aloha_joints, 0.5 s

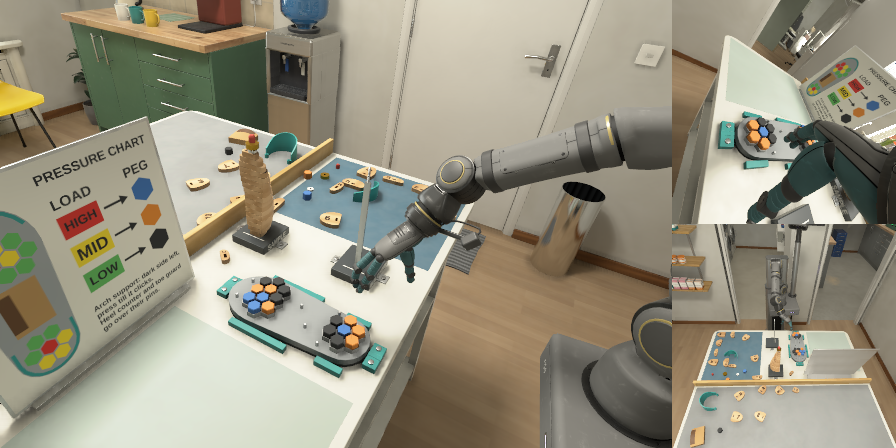R joints 46 12 36 115 39 37 -81, 480 1 102, 2 2 -100, 77 64 2, 81, tips 13 -10 103, 18 89 104, 3 90 105. Torso joints 513. Base. Camera 388 535 596, 28 -77 -58, -92 -38 7
[0.810, 0.211, 0.625, 2.003, 0.689, 0.653, -1.406, 1.00, 0.013, -0.010, 0.103, 0.018, 0.089, 0.104, 0.003, 0.090, 0.105, 0.513, 0.000, 0.000, 0.000]

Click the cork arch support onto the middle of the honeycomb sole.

[0.810, 0.210, 0.625, 2.003, 0.690, 0.653, -1.408, 1.00, 0.013, -0.010, 0.103, 0.017, 0.089, 0.105, 0.003, 0.090, 0.106, 0.513, -0.020, -0.122, 0.099]
